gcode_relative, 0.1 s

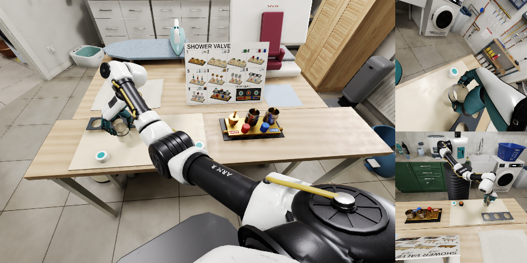R 597 6 114, 0 0 -100, -2 100 0, 45, tips 15 17 124, 24 77 125, 6 78 125, -9 40 58, -21 40 52. Base. Camera 83 -39 630, 54 -32 -78, -48 -88 2

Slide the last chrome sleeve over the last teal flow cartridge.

G91 G1 X-2.7 Y-10.9 Z17.5 A0.1 B0.1 C-2.8 S30.0
